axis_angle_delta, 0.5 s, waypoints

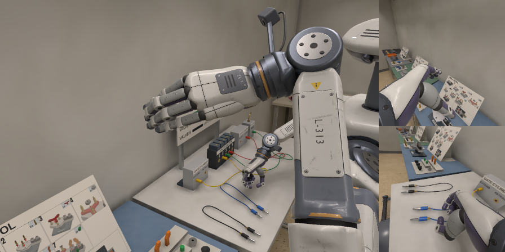R 413 -187 68, -32 33 -89, 69 72 2, 9, tips 17 30 106, 18 65 108, 7 43 74, -10 40 66, -22 39 60. L 342 433 615, 73 -16 -67, -41 -88 -24, 96, tips 15 12 123, 21 -106 124, 4 -106 125, -13 -107 122, -28 -104 102. Base. Camera 71 803 773, 52 -77 -37, -83 -56 -1

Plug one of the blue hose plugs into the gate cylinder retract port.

right position: -1.7 2.2 -4.0; rotation: -0.01 0.07 1.00 20.3; gripper: 0.9; thumb: 0.0 0.0 0.0; index: 0.0 0.0 0.0; middle: 0.0 0.1 -0.1; ring: 0.0 0.0 -0.1; little: 0.0 0.0 0.0
left position: 0.1 0.1 0.0
base: 0.0 0.0 0.0
